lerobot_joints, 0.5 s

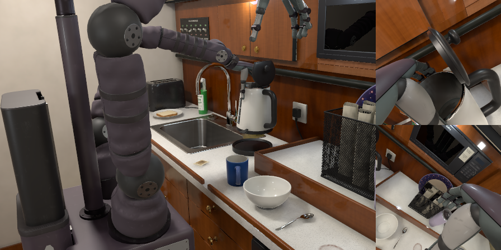R joints 2 -13 30 88 -26 78 22, 434 -226 470, 0 0 -100, 100 0 0, 114, tips 15 -24 137, 21 109 141, 4 109 141, -13 110 136, -28 111 118. L joints 11 20 15 93 -37 20 26, 730 277 208, 23 -17 -96, -97 -4 -23, 114, tips 15 23 138, 21 -109 141, 4 -109 140, -13 -106 137, -27 -103 121. Torso joints 525. Camera -158 -970 526, 40 87 -29, 90 -43 -6
{"right_j1.pos": 2.1, "right_j2.pos": -13.2, "right_j3.pos": 29.9, "right_j4.pos": 87.8, "right_j5.pos": -26.0, "right_j6.pos": 77.9, "right_j7.pos": 21.6, "right_grip.pos": 100, "right_thumb_x.pos": 15.1, "right_thumb_y.pos": -24.4, "right_thumb_z.pos": 137.4, "right_index_x.pos": 21.1, "right_index_y.pos": 109.2, "right_index_z.pos": 140.6, "right_middle_x.pos": 3.9, "right_middle_y.pos": 109.5, "right_middle_z.pos": 140.5, "right_ring_x.pos": -12.6, "right_ring_y.pos": 110.0, "right_ring_z.pos": 135.9, "right_little_x.pos": -28.1, "right_little_y.pos": 111.1, "right_little_z.pos": 118.2, "left_j1.pos": 11.2, "left_j2.pos": 19.7, "left_j3.pos": 15.3, "left_j4.pos": 93.1, "left_j5.pos": -37.1, "left_j6.pos": 20.4, "left_j7.pos": 25.6, "left_grip.pos": 100, "left_thumb_x.pos": 14.5, "left_thumb_y.pos": 23.4, "left_thumb_z.pos": 137.5, "left_index_x.pos": 21.2, "left_index_y.pos": -109.3, "left_index_z.pos": 140.5, "left_middle_x.pos": 3.9, "left_middle_y.pos": -109.3, "left_middle_z.pos": 140.4, "left_ring_x.pos": -12.8, "left_ring_y.pos": -105.7, "left_ring_z.pos": 136.9, "left_little_x.pos": -27.5, "left_little_y.pos": -103.3, "left_little_z.pos": 121.2, "t1.pos": 525.1}

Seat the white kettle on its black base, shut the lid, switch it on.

{"right_j1.pos": 2.1, "right_j2.pos": -13.4, "right_j3.pos": 29.9, "right_j4.pos": 88.0, "right_j5.pos": -26.0, "right_j6.pos": 77.9, "right_j7.pos": 21.5, "right_grip.pos": 100, "right_thumb_x.pos": 15.1, "right_thumb_y.pos": -24.4, "right_thumb_z.pos": 137.4, "right_index_x.pos": 21.1, "right_index_y.pos": 109.2, "right_index_z.pos": 140.6, "right_middle_x.pos": 3.9, "right_middle_y.pos": 109.5, "right_middle_z.pos": 140.5, "right_ring_x.pos": -12.6, "right_ring_y.pos": 110.0, "right_ring_z.pos": 135.9, "right_little_x.pos": -28.1, "right_little_y.pos": 111.1, "right_little_z.pos": 118.2, "left_j1.pos": 17.5, "left_j2.pos": 22.9, "left_j3.pos": 16.2, "left_j4.pos": 94.0, "left_j5.pos": -33.1, "left_j6.pos": 14.4, "left_j7.pos": 18.4, "left_grip.pos": 90, "left_thumb_x.pos": 13.5, "left_thumb_y.pos": 10.9, "left_thumb_z.pos": 140.4, "left_index_x.pos": 20.2, "left_index_y.pos": -86.2, "left_index_z.pos": 142.6, "left_middle_x.pos": 3.9, "left_middle_y.pos": -94.8, "left_middle_z.pos": 140.8, "left_ring_x.pos": -12.1, "left_ring_y.pos": -102.5, "left_ring_z.pos": 136.8, "left_little_x.pos": -27.5, "left_little_y.pos": -103.3, "left_little_z.pos": 121.2, "t1.pos": 525.5}
